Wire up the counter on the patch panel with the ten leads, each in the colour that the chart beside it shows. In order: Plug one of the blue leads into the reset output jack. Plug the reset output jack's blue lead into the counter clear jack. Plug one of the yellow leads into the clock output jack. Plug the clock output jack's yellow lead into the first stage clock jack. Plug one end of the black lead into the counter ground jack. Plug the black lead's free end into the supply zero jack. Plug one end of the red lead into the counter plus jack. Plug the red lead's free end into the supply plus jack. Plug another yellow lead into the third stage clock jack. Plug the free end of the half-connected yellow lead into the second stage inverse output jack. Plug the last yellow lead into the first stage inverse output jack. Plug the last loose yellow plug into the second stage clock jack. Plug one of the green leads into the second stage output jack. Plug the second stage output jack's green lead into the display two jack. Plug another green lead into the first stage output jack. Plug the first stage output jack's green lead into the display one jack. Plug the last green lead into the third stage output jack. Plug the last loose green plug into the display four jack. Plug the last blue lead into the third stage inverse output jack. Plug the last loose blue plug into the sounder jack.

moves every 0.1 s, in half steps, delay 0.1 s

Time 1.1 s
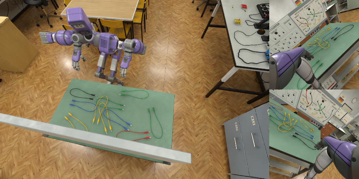C560 R376713440500600500462500408096t515488623i521606624m504606625r487607622e312671480 L472712419500600500538500592096t515512623i521394624m504394625r487393622e508717485

hold
R500496500 L500496500
R500486500e500494498 L500486500e497496492
R500472502e500486498 L500474502e497486490
R500462502e502476500 L500462502e497474488
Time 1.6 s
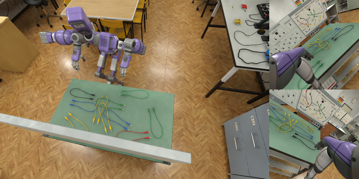C560 R376711440500600500462500407096t515488623i521606624m504606625r487607622e312670480 L472710419500600500538500592096t515512623i521394624m504394625r487393622e508717484

R500452502e504470502 L500452500500500500500e496468483
R500452500e504466502 L500450500e496464485
R500454498498500500500e504464502 L500454500e497462492
R500458500e504462504 L500458500e500462498
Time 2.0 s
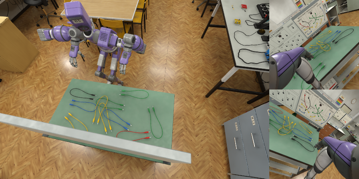C560 R376701441500600500462500408096t515488623i521606624m504606625r487607622e312664481 L472700419500600499538501592096t515512623i521394624m504394625r487393622e507710480

R500458500e504462504 L500458500e500462498
R500458500e504462504 L500460500e498462498
R500458500e504462504 L500458500498500500500e500462498
R500458500e504462504 L500458500e498462498
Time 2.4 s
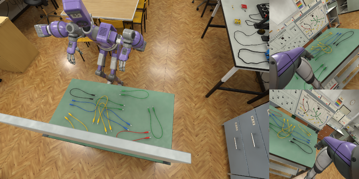C560 R376691440500600499462499408096t515488623i521606624m504606625r487607622e313656482 L472691419500600500538500592096t515512623i521394624m504394625r487393622e507701480

R500456500e504460504 L500454500e498458496
R500456500e503458506 L500454500e498456496
R500458500e503460506 L500458500e500458498
R500462500e504464504 L500462500e500462500
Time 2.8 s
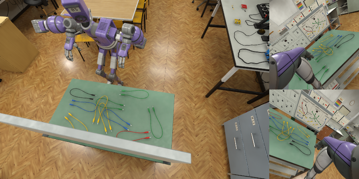C560 R376682441500600499462499408096t515488623i521606624m504606625r487607622e313647483 L472681419500600499538501592096t515512623i521394624m504394625r487393622e506693479

R500460500e504462504 L500460500e498462498
R500464500e502462504 L500462500e498462500
R498474498e500466504 L500474498502500500500e500468504
R498486498502500500500 L498486498e498482500
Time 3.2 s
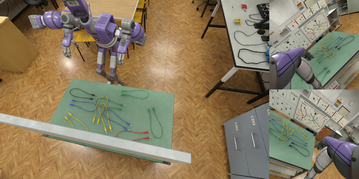C560 R376674441500600499462499408096t515488623i521606624m504606625r487607622e313639484 L472673419500600499538501592096t515512623i521394624m504394625r487393622e506684479

R498498498 L498498498
hold
hold
hold
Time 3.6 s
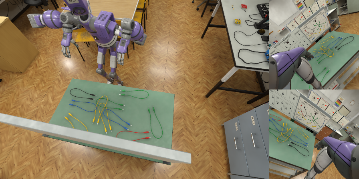C560 R376673440500600500462500408096t515488623i521606624m504606625r487607622e313637484 L472672419500600500538500592096t515512623i521394624m504394625r487393622e506682479

hold
hold
R502502502502500498500
R503506506504498496500
R503512510509496493500
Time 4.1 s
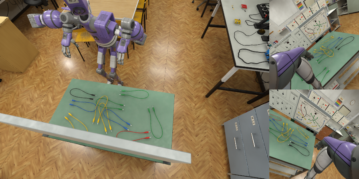C560 R376674441501600501462502407096t515488623i521606624m504606625r487607622e313637484 L472672419500600500538500592096t515512623i521394624m504394625r487393622e506682479

R504516515514494487500
R504520521518492484500
R507524527522490480500
R508526531525488477500
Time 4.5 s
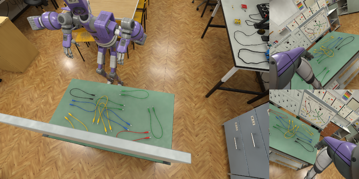C560 R377677445510599512467515407096t515488623i521606624m504606625r487607622e310641484 L472672419500600500538500592096t515512623i521394624m504394625r487393622e506682479

R510526537529486473500
R509526541532486469500
R509522547532484465500
R508516553535484462500
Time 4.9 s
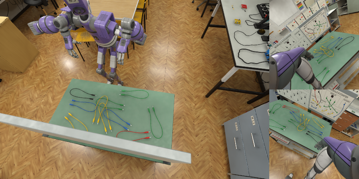C560 R380683455529588538485543411096t515488623i521606624m504606625r487607622e302654484 L472672419500600500538500592096t515512623i521394624m504394625r487393622e506682479

R505510559537482456500
R503502561538484452500
R501494561538484448500
R495484560536486446500
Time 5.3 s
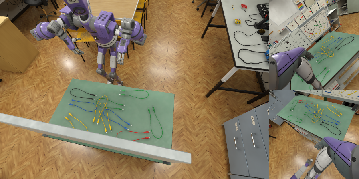C560 R381683468546564561510564424096t515488623i521606624m504606625r487607622e295666487 L472672419500600500538500592096t515512623i521394624m504394625r487393622e506682479

R487476559537488442500
R479468558535490440500
R470460553536492436500
R460454546536496434500
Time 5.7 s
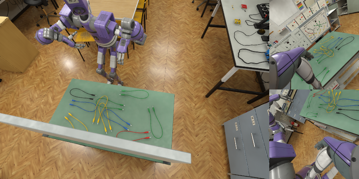C560 R378676481559523577545570445096t515488623i521606624m504606625r487607622e288684496 L472672419500600500538500592096t515512623i521394624m504394625r487393622e506682479

R449450540536500434500
R440448533536504436500e478568586
R431448526536508434500e479558596
R424450517536512436500e485550599
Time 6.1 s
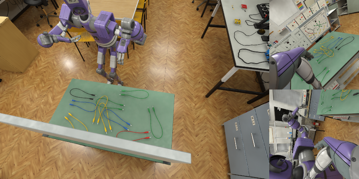C560 R367663489559472576575553461096t515488623i521606624m504606625r487607622e282701512 L472672419500600500538500592096t515512623i521394624m504394625r487393622e506682479

R416454510535516440500e488542601
R413460504537518442500e492530604
R410466498539520444500e494518604
R409470489540522448500e496504600
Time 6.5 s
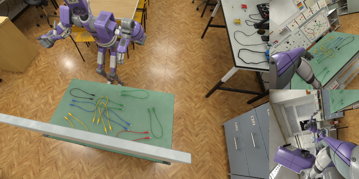C560 R346650489544426552588524460096t515488623i521606624m504606625r487607622e278710540 L472672419500600500538500592096t515512623i521394624m504394625r487393622e506682479

R406474477546524451500e497494596
R400478458556526450500e500488589
R387488435571522446500
R369502412588516438500
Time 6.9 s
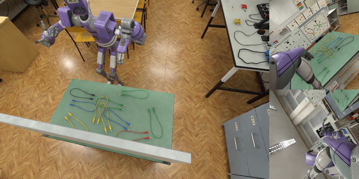C560 R323645478518402508586512451096t515488623i521606624m504606625r487607622e277708559 L472672419500600500538500592096t515512623i521394624m504394625r487393622e506682479

R356526401597508427500e509492557
R354552407598498419500e515502546
R365572428590492414500e518506538
R379588448583490407500
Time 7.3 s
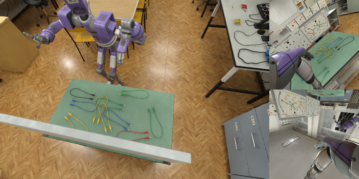C560 R295653458474418449589501454096t515488623i521606624m504606625r487607622e278706567 L472672419500600500538500592096t515512623i521394624m504394625r487393622e506682479

R401598470576490404500
R417604490570488401500
R434604511562490400500
R453602527558492400500
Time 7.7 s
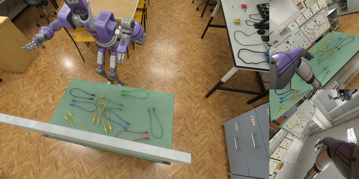C560 R275676452446487417581467452096t515488623i521606624m504606625r487607622e281706575 L472672419500600500538500592096t515512623i521394624m504394625r487393622e506682479

R471592541552494401500e518504532
R486580551548494401500e514492534
R497564558543496404500e514490534
R507546561539498410500e512484534
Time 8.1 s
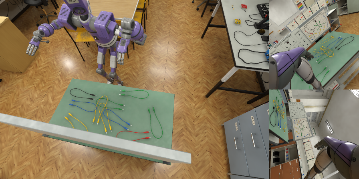C560 R270697461466553422549439437096t515488623i521606624m504606625r487607622e285706582 L472672419500600500538500592096t515512623i521394624m504394625r487393622e506682479

R515530560534500417500e509478529
R517516558529500425500e509478529
R518504554526500435500e507478525
R521494549523500442500e506478521
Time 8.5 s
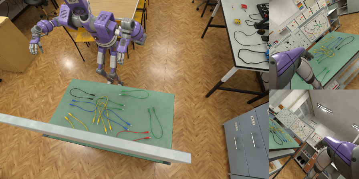C560 R274704475507579439512439422096t515488623i521606624m504606625r487607622e287703589 L472672419500600500538500592096t515512623i521394624m504394625r487393622e506682479

R519488542518500448500e506480519
R518486536515498455500e504482515
R515486530514498463500e503484512
R513486526512498469500e501486508
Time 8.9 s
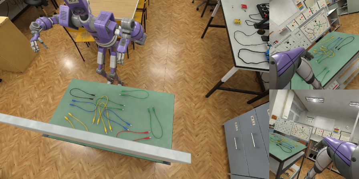C560 R280701484536579451492450414096t515488623i521606624m504606625r487607622e289699593 L472672419500600500538500592096t515512623i521394624m504394625r487393622e506682479

R510490519509500477500e501490506
R507492513506500485500e501492506
R505494509505500491500
hold
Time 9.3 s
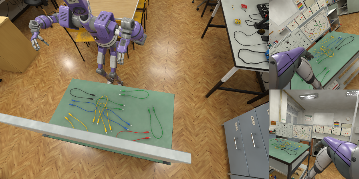C560 R282699488548575456485457411096t515488623i521606624m504606625r487607622e289696595 L472672419500600500538500592096t515512623i521394624m504394625r487393622e506682479

hold
R500500500 L486512502499504506500
L469528505498508514500
L451546508499516530500
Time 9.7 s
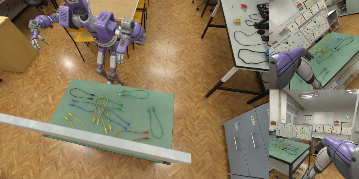C560 R282699488549575456485458410096t515488623i521606624m504606625r487607622e289696595 L470674419497600499540502592096t515512623i521394624m504394625r487393622e506683479

L438558511497522546500
L434564513496526554500
L434564511494526556500
L432564510494526556500
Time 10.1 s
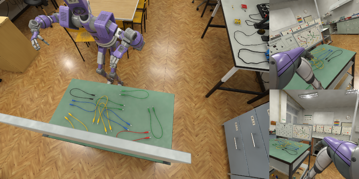C560 R282699488549576456485458411096t515488623i521606624m504606625r487607622e289696595 L454687421460592499552523582096t515512623i521394624m504394625r487393622e500707484

L432564510496524554500
L443552507498518538500
L457538505499512524500
L477520503499506512500
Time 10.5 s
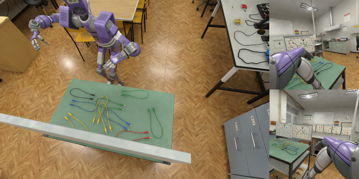C560 R282699488549576456485458411096t515488623i521606624m504606625r487607622e289696595 L442697423437577503553540575096t515512623i521394624m504394625r487393622e491722489

L494508501
hold
hold
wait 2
Ri499500500m500493500r500499500
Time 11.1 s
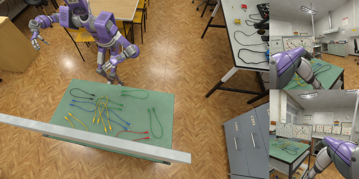C560 R282699488549576456485458411096t515488623i521606624m504606625r487607622e289696595 L440699423434575504553542573096t515512623i521394624m504394625r487393622e489725490

Ri497500500m500467494r500480501
Ri495500500m501444473r501448487
Ri495500500m502448456r502437457
Rm502471460r502456447
